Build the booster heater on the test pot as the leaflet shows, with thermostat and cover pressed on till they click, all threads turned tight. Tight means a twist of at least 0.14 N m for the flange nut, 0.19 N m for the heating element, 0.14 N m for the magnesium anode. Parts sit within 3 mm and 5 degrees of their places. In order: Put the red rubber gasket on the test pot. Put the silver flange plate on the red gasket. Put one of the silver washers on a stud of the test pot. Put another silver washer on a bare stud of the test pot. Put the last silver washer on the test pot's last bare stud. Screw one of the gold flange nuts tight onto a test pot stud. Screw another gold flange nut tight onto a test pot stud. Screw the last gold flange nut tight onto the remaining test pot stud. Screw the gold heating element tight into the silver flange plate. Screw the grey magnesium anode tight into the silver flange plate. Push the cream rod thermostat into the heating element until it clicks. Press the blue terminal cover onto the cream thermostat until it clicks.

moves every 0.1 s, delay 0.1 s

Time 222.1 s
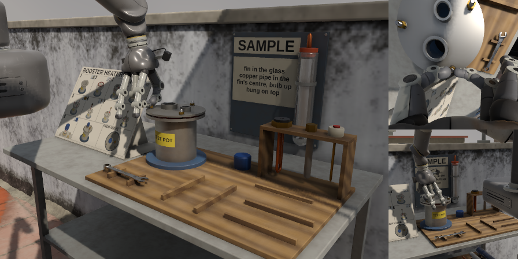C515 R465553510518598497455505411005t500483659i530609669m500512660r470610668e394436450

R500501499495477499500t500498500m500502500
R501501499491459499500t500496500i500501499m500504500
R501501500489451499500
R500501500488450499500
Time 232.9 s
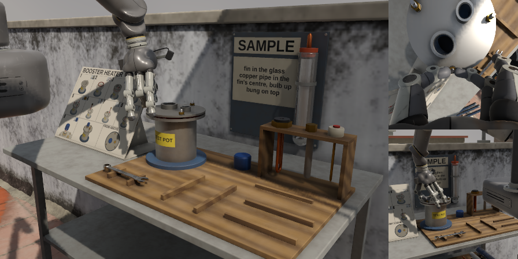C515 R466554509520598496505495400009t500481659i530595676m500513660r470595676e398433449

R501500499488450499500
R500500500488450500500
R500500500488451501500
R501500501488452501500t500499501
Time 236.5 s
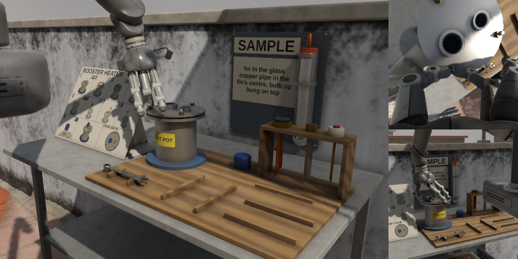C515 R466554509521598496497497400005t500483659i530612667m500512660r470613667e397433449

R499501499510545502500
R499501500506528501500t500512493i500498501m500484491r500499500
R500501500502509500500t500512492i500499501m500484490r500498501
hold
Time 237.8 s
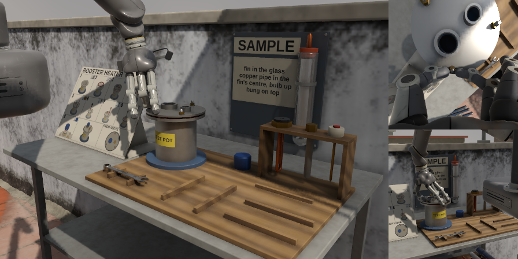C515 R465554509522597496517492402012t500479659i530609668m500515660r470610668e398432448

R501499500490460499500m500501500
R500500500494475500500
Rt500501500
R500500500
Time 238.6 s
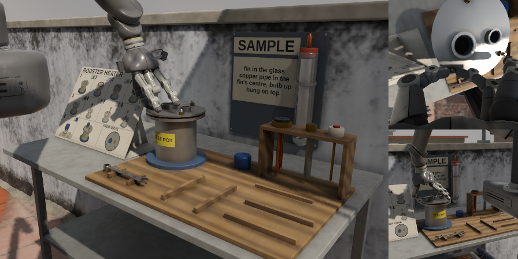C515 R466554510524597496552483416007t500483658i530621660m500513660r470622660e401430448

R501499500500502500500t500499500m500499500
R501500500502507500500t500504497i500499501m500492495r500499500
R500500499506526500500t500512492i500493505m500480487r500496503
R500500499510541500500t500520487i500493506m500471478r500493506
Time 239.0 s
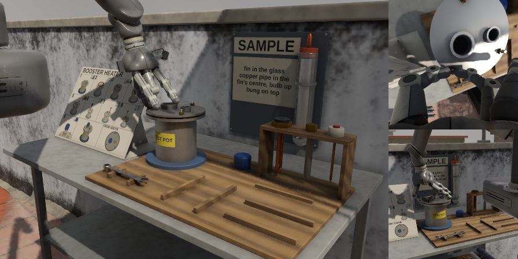C515 R466554510523597495535487407006t500483658i530621660m500512660r470622659e400431448

R500500500507530500500t500522485i500492506m500468475r500492506
Rt500524484i500492506m500467475r500492506
Rt500524483i500492506m500466474r500492506
R501500500500500500500i500492505r500492505
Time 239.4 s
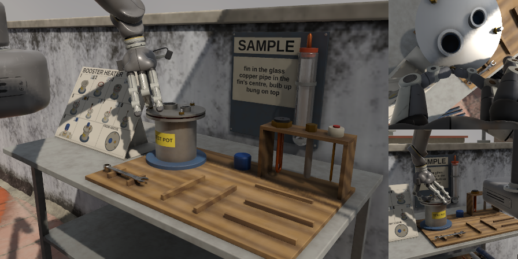C515 R465554510522598495510493401005t500484659i530612667m500512660r470613666e398433449

R501501499501503501500i500492505r500492505
R501501499504515504500i500492505r500492505
R501501499507528508500i500492505r500492505
R501501499508533509500i500494503r500492504
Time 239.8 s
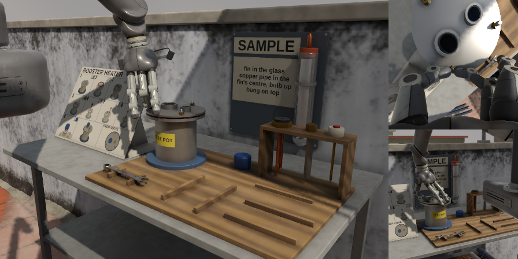C515 R465554510515599497488499401005t500483659i530602673m500512660r470603673e400433449

R501501499507535508500
R501501500504536507500
R501501500503536507500i500497501r500497501
R501502500503535504500
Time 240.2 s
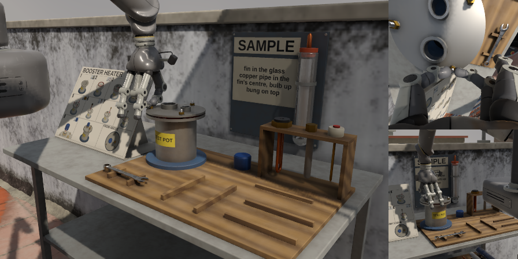C515 R465554510503600501440502420006t500483659i530597675m500513661r470597675e402434450

R500502499502533500500
R500502500500521499500e485513503
hold
hold
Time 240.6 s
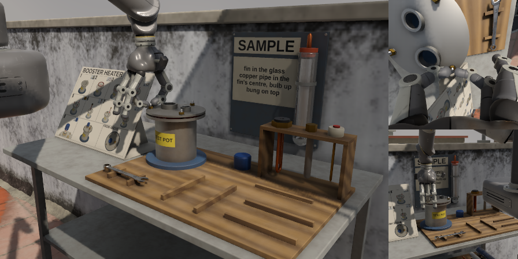C515 R465553510504600502419504442006t500483660i530596676m500512661r470595676e397438451

R501503499500502501500
hold
R501502499499501501500
hold
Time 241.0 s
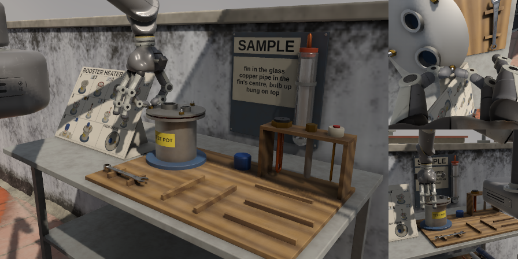C515 R465553510504600502418505443006t500483660i530596676m500512661r470595676e397438451

hold
R500500500500500500500
hold
hold
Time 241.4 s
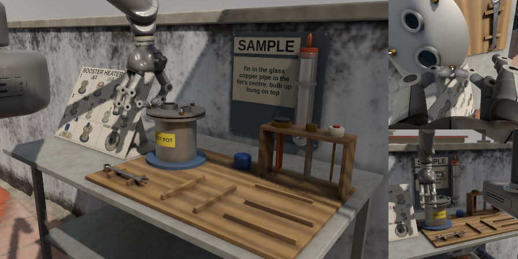C515 R465553510505600502418505443006t500483660i530596676m500512661r470595676e396438451

hold
R501501499499500501500t500521485i500499500m500470478
R501502499499496502500t500510494m500486492
R502503499498480502500t500499500i500501500m500500501
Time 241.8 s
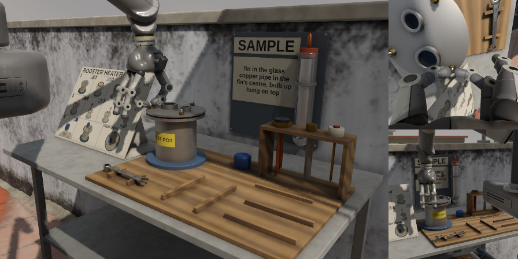C515 R465553510504600502420504441006t500483660i530595676m500512661r470595676e397438451

R502503498498463503500t500498500i500501500m500502500
R502502499497455503500t500496500m500503500
R501501500497457502500t500495501m500505500
R499500500498474501500t500497499i500512494m500504499r500512494
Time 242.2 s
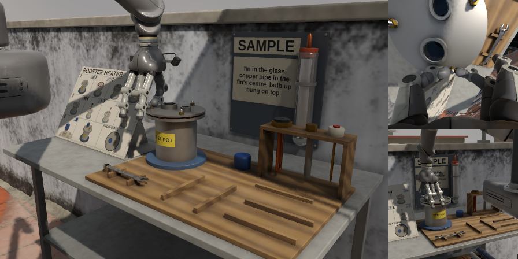C515 R466554509500600499468499405012t500480660i530596676m500515661r470595676e406433450

Rt500500499i500518489m500502499r500520489
R500499500500499500500i500521486m500500499r500520488
Rt500502499i500516489r500516489
Ri500510492r500511492
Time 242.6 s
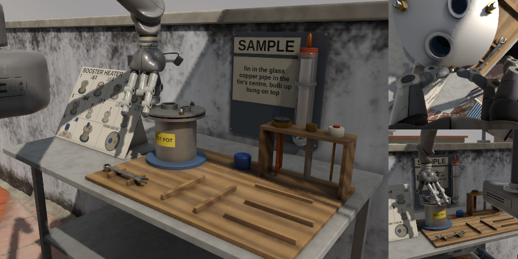C515 R466554509500600498476498403014t500480659i530618662m500517660r470617663e407433450

Rt500505499i500507495m500496500r500507494
Rm500495500
R500501500500501500500t500505500m500495500
Rt500499500m500495500
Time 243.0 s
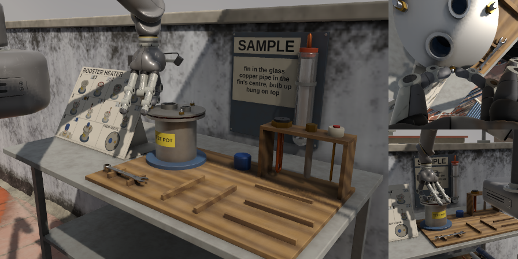C515 R466554510500600498475498403006t500483658i530623659m500513660r470622660e407433450

R500500499500501500500t500500499m500499499
R500501499501503500500t500504497i500499500m500491495r500501499
R500501500501505500500t500503498i500498502m500496497r500499500
R500500500501507500500t500504498m500495497
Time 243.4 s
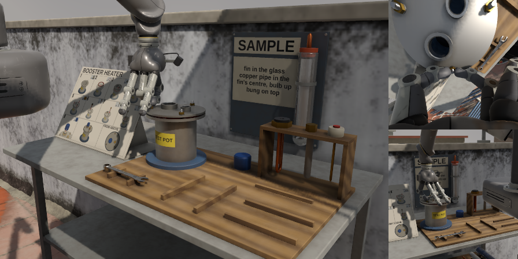C515 R466554509500600499471499404006t500483658i530620661m500512660r470620661e407433450

R500500500500508500500i500500499m500494497r500500499
R500500500500505500500t500505498m500493497r500502498
Ri500499500
Rt500506497m500492496r500504497
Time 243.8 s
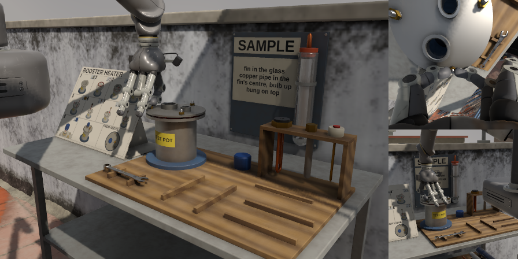C515 R466554509500600500463500407006t500483658i530615665m500512660r470615665e406433450

Rt500507496m500490495
hold
Rt500508496i500505496m500489494r500501499
hold
Ri500504497m500487493
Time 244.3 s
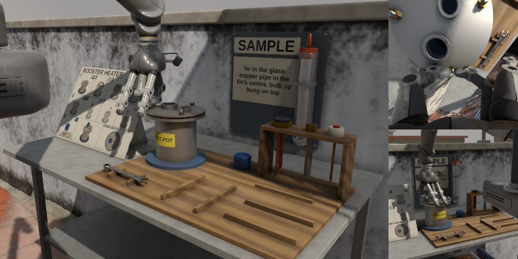C515 R466554510500600500464500407006t500483658i530615666m500512660r470618663e406433450

Rt500509495r500498501
R500501500500501500500i500502498m500486492r500497502
Rt500510495m500485492r500496503
Rt500510494m500484491r500495504
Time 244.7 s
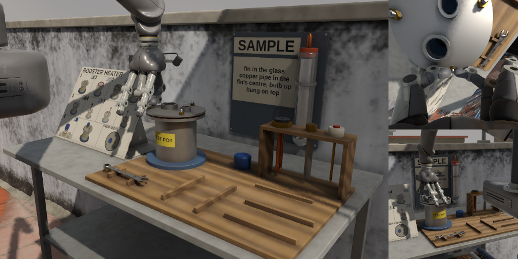C515 R466554510500600500463500407005t500483658i530614666m500512660r470615665e406433450

hold
Rt500511493i500503498m500483490
Rr500499500
R500501499500501500500t500512493m500482489r500500499
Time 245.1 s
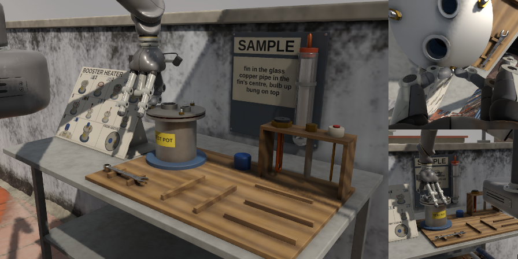C515 R466554510500600500463500407005t500483658i530614666m500512660r470611668e406433450

Ri500501499m500481489r500499500
Rt500513492m500480488r500497502
hold
Rt500514492i500501499m500479487r500497502
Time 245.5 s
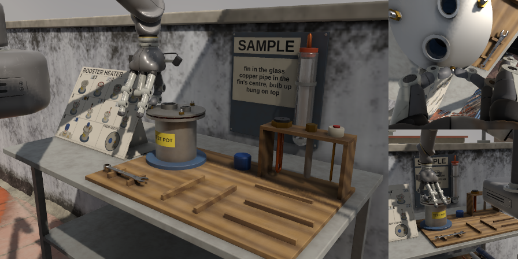C515 R466554510500600500463500407005t500483658i530612668m500512660r470608669e406433450

R500501500500501500500
Rt500515491m500478486r500498501
hold
Rt500515490i500503498m500476484r500498501
R500501499500501500500
Rt500516489m500475483r500498501
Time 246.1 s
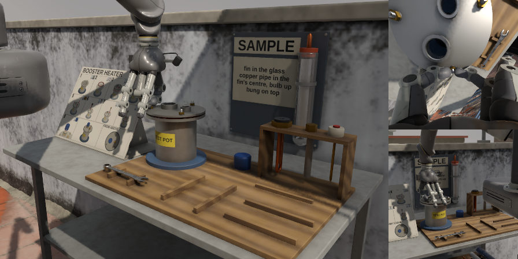C515 R466554510500600500462500407005t500483658i530612668m500512660r470605671e406433450

hold
Rt500517489m500474482r500498501
R500501500500501501500
Rt500518488i500499501m500473481r500498502
R500501499500501500500
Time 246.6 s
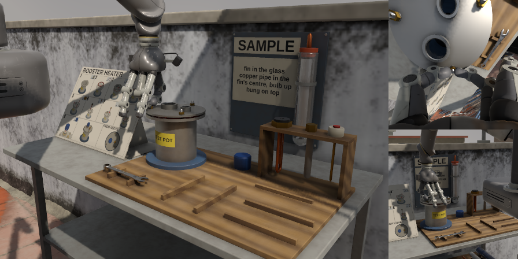C515 R466554510500600500462500408005t500483658i530613667m500512660r470603672e406433450

Rm500472480r500497501
Rt500519487i500499501m500471479r500498501
R500501500500501500500r500498501
Rt500520486m500470478r500498501
hold
R500501500500503500500t500521486i500499500m500469477r500498501
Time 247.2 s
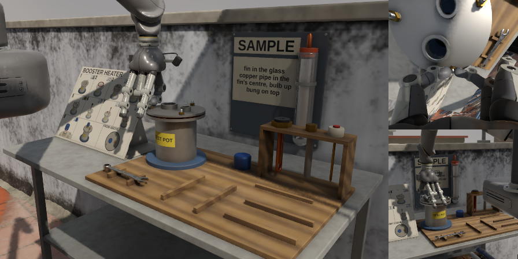C515 R466554510500600500461500408005t500483658i530610669m500512660r470599674e406433450

R500501500500512500500
R499501499501520500500t500521485m500468475r500498501
R499501499501524499500
R500502499501526499500t500522483i500505497m500466473r500498501
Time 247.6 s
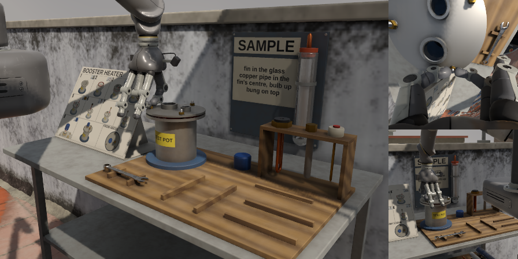C515 R465554510500600501444501417006t500483659i530603673m500513661r470598675e402435451

R500502499501526499500
R500502499501524499500
R500502499500515499500
Rt500523482r500498500
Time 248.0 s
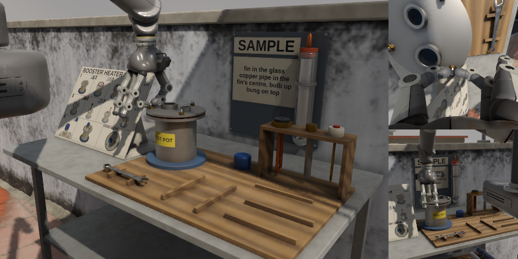C515 R465554510503600503419504441006t500483660i530608670m500512661r470596676e397438451

hold
hold
R500500500500500500500
hold
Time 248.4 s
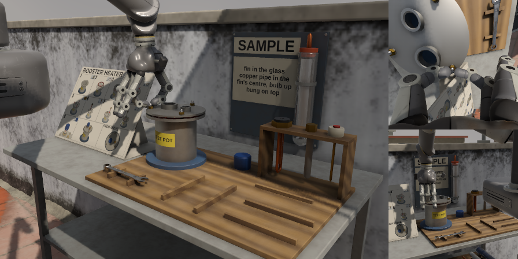C515 R465554510504600503419505442006t500483660i530608670m500512661r470594676e396438451

hold
R501500500
Rt500515490m500478486
Rt500503498m500495498
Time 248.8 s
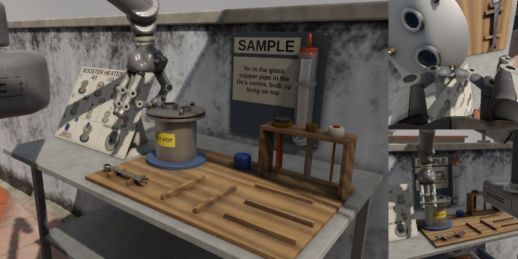C515 R465554510504600503419505442006t500483660i530609670m500512661r470594676e397438451

Rt500499500m500501500
Rt500497500m500503500
Rt500496500m500504500
Rt500493500i500503498m500506500r500506498
Rt500495499i500508494r500518491
Ri500507495m500502499r500520489
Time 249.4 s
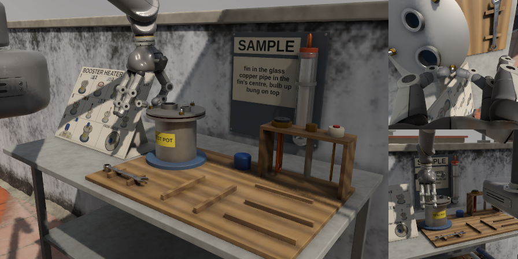C515 R465553510504600503419505442015t500479659i530610669m500517661r470598674e397438451

Ri500506496r500518488
Rt500499500i500505496r500513490
Ri500505496r500509493
Rt500501500i500505496r500506495
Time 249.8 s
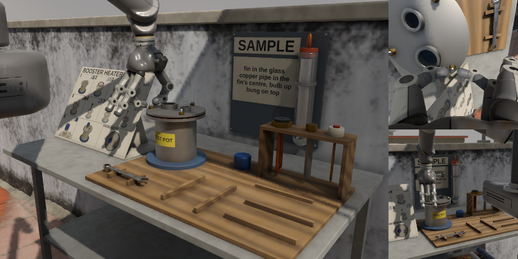C515 R465554510504600503419505442017t500478657i530615665m500518660r470620661e397438451

R500496499499501501500i500505496
R500484498499502501500i500505495
R500474499500501501500i500505495r500503498
R500472499
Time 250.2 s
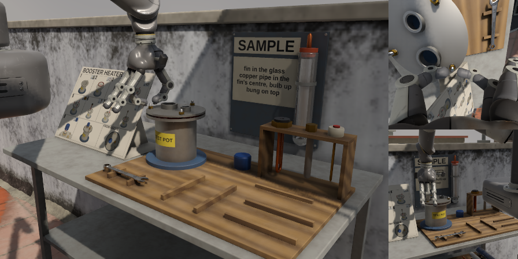C515 R465549510503600502418504443016t500478657i530620661m500518660r470622659e397434449

R500479499i500503497r500502498e495494495
R500490500e495501499
Ri500503497
Ri500503497
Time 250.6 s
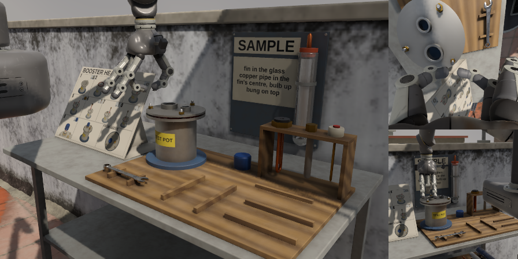C515 R465542509503600502418504443016t500478657i530618663m500518660r470625657e395433448

Ri500503497
Rt500499502i500503497m500502501
Rt500487512i500503497m500514511
Rt500466521i500508494m500539520
